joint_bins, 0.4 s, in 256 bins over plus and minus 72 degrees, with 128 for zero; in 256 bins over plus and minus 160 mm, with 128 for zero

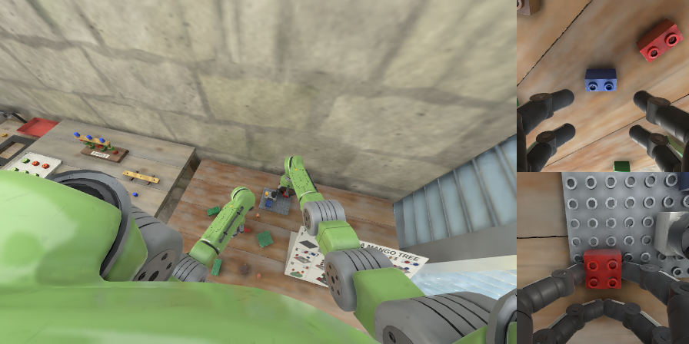R joints -20 27 20 23 155 84 87, 548 -30 23, 0 -2 -100, 2 100 -2, 24, tips 18 -20 145, 18 21 145, -18 5 141, -18 -5 141. L joints -12 -43 62 61 29 -118 98, 278 203 49, -24 24 -94, -70 -71 0, 54, tips 19 35 147, 18 -34 146, -18 -35 146, -18 34 146. Torso joints 782. Base. Camera 96 18 895, 52 13 -85, 25 -97 0

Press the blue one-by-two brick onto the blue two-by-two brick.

128 126 132 130 126 132 127 20 128 111 137 128 150 141 128 140 137 128 115 137 129 133 123 123 126 133 129 85 128 121 128 128 135 129 128 135 129 128 121 129 128 128 128 128
